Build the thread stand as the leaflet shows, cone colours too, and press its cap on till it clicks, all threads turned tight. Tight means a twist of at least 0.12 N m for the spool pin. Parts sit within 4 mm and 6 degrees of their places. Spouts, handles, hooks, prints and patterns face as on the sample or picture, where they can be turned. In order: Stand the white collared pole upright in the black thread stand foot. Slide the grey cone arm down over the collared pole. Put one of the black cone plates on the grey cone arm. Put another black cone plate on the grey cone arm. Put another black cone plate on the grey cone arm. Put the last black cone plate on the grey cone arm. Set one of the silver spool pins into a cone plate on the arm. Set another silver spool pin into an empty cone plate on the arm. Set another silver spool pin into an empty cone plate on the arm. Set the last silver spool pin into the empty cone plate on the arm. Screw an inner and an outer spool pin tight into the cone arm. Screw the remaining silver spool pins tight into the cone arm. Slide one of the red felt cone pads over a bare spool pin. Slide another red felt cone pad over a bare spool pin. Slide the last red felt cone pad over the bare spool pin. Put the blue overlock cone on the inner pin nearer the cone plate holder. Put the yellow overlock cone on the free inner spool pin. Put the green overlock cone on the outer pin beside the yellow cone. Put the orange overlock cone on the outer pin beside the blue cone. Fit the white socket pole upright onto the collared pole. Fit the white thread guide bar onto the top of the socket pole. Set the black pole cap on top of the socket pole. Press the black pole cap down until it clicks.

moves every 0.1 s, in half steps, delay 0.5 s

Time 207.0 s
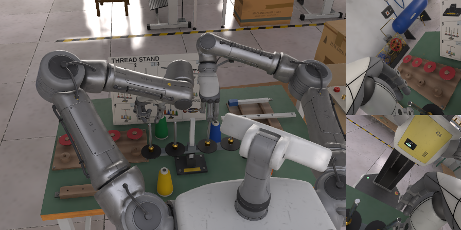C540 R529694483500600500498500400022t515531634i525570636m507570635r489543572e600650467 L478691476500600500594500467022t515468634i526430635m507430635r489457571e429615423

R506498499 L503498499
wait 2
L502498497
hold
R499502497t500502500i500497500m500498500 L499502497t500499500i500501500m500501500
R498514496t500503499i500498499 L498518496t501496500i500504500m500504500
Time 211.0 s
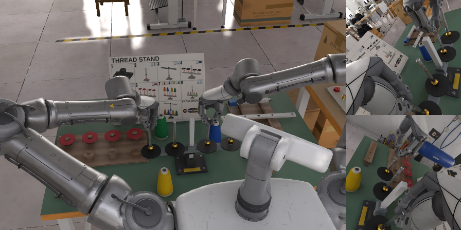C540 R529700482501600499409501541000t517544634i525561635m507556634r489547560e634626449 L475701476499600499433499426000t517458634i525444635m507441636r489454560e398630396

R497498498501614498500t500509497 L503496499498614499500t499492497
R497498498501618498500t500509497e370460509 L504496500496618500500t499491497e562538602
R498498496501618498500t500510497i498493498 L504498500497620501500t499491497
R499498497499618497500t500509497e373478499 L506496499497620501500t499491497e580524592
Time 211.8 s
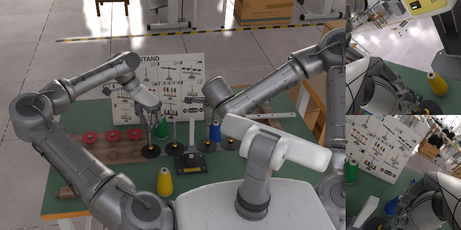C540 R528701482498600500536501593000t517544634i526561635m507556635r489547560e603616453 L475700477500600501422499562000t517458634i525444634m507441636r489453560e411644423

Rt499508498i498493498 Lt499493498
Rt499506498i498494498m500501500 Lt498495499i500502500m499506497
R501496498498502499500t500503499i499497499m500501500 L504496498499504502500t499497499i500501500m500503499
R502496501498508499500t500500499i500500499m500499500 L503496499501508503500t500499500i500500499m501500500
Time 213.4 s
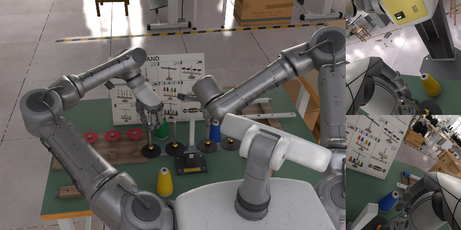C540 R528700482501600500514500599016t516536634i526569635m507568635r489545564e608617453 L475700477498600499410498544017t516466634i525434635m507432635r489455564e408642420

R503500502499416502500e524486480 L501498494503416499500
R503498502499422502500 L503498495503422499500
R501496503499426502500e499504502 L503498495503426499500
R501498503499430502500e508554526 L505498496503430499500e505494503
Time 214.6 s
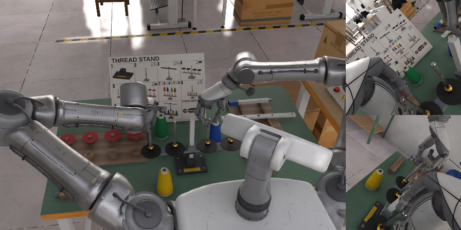C540 R529701483500600501406500466016t516534634i526567635m507567636r489543572e630643458 L476700476500600499504499400017t516466634i525433635m507433635r489456571e404625403

R498498499500418496500 L502496497498420503500
R499498497502462497500 L503496495498462503500
R502498497502490497500
L502498497
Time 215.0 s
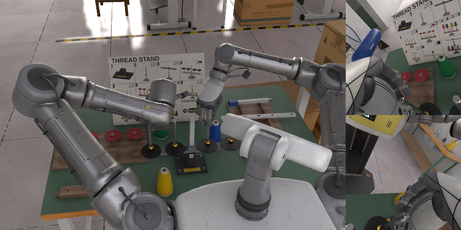C540 R528700483499600500462499408016t516534634i526567635m507567636r489543572e611652466 L476700477501600501576500435017t516466634i525433635m507433635r489456571e422617419

R501498498t500499500m500499499 Lt500501500
R500498500501502498500t500502500i500497500m500496499 L499500497500502500500t500498500i500504500m500504500
R499498497501506498500t500503500i500496500m500495500 L500500496500504500500t501497500i500505500m500505500
R500500496501508498500i500495500 L500500496498506499500i500505500m500505500
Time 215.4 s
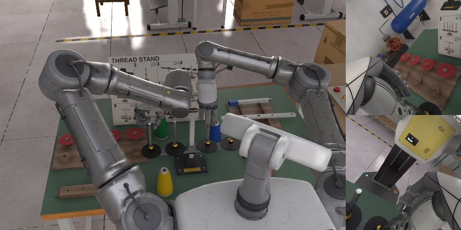C540 R528700483499600499498499400016t516534634i526567635m507567636r489543572e600652468 L476700477500600500594500467017t516466634i525433635m507433635r489456571e432615424

R502498497502506501500t500503500i500495500m500496500 L500500496498508499500t500497501i500505500m500505500
R502498497502506501500t500503500i500495500m500495500 L499500497500508500500t500497501i500505500m500505500
R501498498500508500500t500503500i500495500m500495500 L501498498500508500500t501496500i500506500m500505500
R501500498500508500500t500503500i500495500m500495500 L501498498500506500500t501494500i500501500m500501500
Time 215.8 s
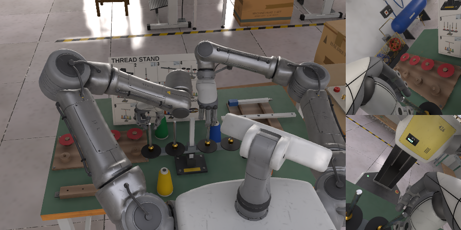C540 R528700483501600500496500400012t516536634i526565635m507564635r489543572e600652468 L476700476499600500594501466012t516464634i526436635m507436635r489456571e431615424

R501500498500506500500t501504501i499497500m500499500 L502498497500506500500t500498499i500502499m500501499
R501498498500506500500t500502499i499498499m500499499 L502498497500508500500t501494498i499503498m499503498r500500499
R501498498500510500500t500506498i498497498m500497498r500501498 L501500498500510500500t501491497i498506498m499506497r500500497
R502498497500538500500t501509496i499495497m500495497r500500497e534494495 L501500498500538500500t501492498i499505499e474506484
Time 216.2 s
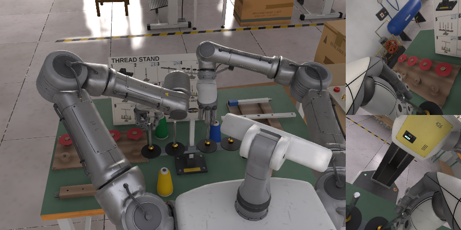C540 R528700483501600500491500400004t517539634i526559636m507559636r489543572e602652468 L476700476500600499592500460003t517461635i526441636m507442636r489456571e430616423

R504498498502580501500t501509497i499495498r500500497 L499498497500580500500t500492498i499504499m500504499r500500497
R505498496502610501500t501509497i499494498m499495498r500500497e603476474 L499496494501608498500t501492497r500500497
R505498496502620501500t501510497r500500497 L499498494501618498500t501491497i499505498m500504498r500500497
R505498496502618501500t501510497r500500497e597448454 L498500496501618498500t501490497r500500497e408546417
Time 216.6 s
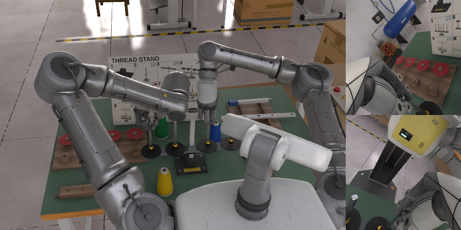C540 R528701483501600500485500401001t517540634i526557635m507557635r489543571e603652467 L476700476500600499589500455001t517459634i526442635m506442635r489456570e428616423

R503498495501616503500t501509497r500500497 L498498496499616497500t501490497m500505498r500499497
R503498495502606504500t500508497r500501497e550422449 L498498496499606497500t501490497i498505498m500505498r500499497
R502498497502588504500e522414453 L497498501502590497500t501490497r500499497e475504456
R500496496502578504500t500508497i498494498r500501497 L497498501502578497500t501490496
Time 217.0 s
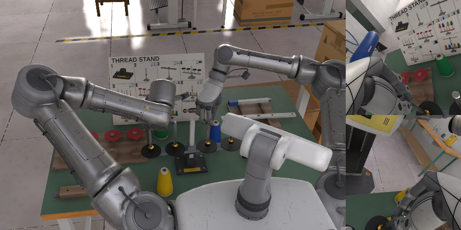C540 R528701483502600501424502435000t517542634i526557635m506555634r489544567e622646462 L476700476499600499538499408000t517458634i526443636m506443635r489456566e411622410

R502498497502574501500e491436469 L497498501499574497500t501490496r500499498
R501498494502574501500e487460483 L499496502498574499500e505502510
R501498494503576502500t500507498r500502499 L501496503500574500500e495536527
R499498494503580502500t500507498 L502498501498580499500e487570544
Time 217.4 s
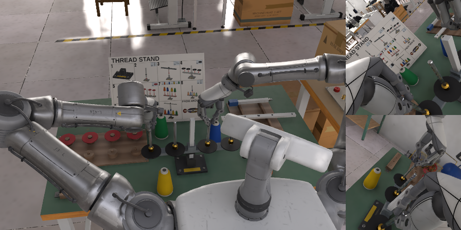C540 R529701482502600500400502507000t517543633i526557635m506554634r489544563e633629452 L476701475499600499462499408000t517458634i526443635m507443635r489455562e400627397

R497498498502594501500t500507498 L500498500498596499500e499578563
R497498498502608501500t500507498m500497499e420478519 L500498500497608498500
R497498498502616501500t500507498 L503496499497616498500
R499498497500618500500t500507498i498493498e374460509 L503496499498620499500
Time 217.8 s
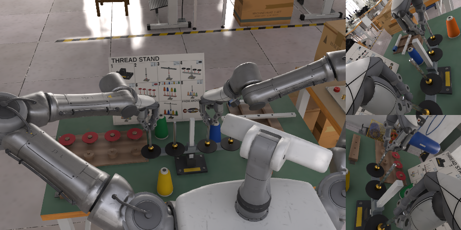C540 R529701482502600500419501559000t518544633i526557636m506554634r489545561e631620447 L475701476499600500419499441000t517457634i526442636m507443635r489454560e400628397

R499498497501620498500t500508498 L503498499497620501500
R499498497502620497500t500508498m500497499 L506496499496620502500e580524594
R499498497499620497500t500508497m500497499e376488496 L506498499496620502500e585510583
R502498497499608497500t501509497i498493498m500497499 L506496499496608502500
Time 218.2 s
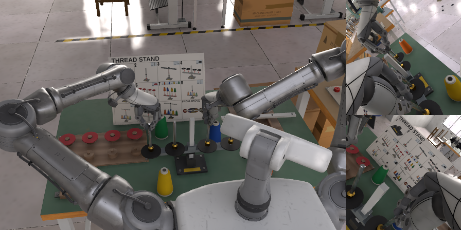C540 R528701482500600500483500599000t518544633i526557635m506554634r489547560e617617451 L475701477499600501401499514000t517457633i526442636m507443635r489454560e402642412

R502498497499566497500 L504496498498566503500
R500498496
L502496497501504503500
R502498497500500500500 L501496498
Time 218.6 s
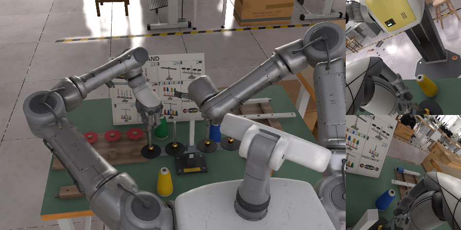C540 R527701482499600500565500576000t517544634i526556636m506553634r489547560e591611450 L475701477501600500448500585000t517457633i526442636m507443635r489454560e417646430

R504498498
hold
R504498498500502500500t501509497i498493498m500497499 Lt500491497m500504498r500499500
R504498500500506500500t500504498i499498499m501502500r500499502 L501496498500504500500t500496499i499502499m500500499r500500503
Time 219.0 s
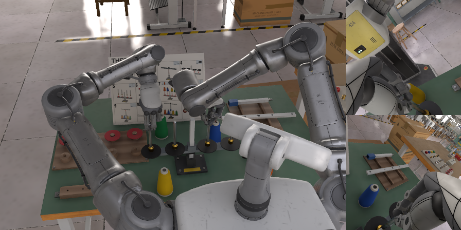C540 R527701482501600500584499554000t518544634i527555636m506552634r489547560e583611450 L476701477500600500475500597000t517457633i526442636m507444635r489454560e422648435

R504498500500508500500t499496500i500508501m501510501r500497507 L502494497500508500500t499504500i500495500m500494500r500503507e509496505
R504498500500498500500t498491500i499511499m501515501r500498507 L500496496502498501500t499508500i501491500m500490500r500502507
R506498499500478500500t498490501i500513501m500515502r500499506 L499496497501476503500t498509501i500492500m500490501r500501506
R504498498497440501500i499508499m500511502r500499505 L499498497500438500500t499506501m500493500r500500505
R502498497497408501500t500498500i499503499m500503500 L500498496500406500500m500498500e448492454
